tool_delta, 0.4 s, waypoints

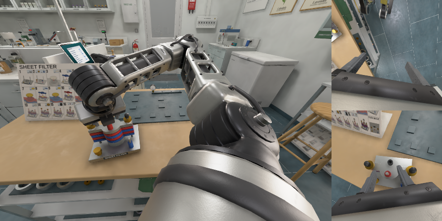R -209 256 299, -35 81 48, 81 0 58, 56. L -429 37 -113, 0 100 0, -47 0 -88, 110. Base. Head -62 36. Camera 1208, 0 59 81, 100 0 0

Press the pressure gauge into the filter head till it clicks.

R523506487498500503500 B500500500
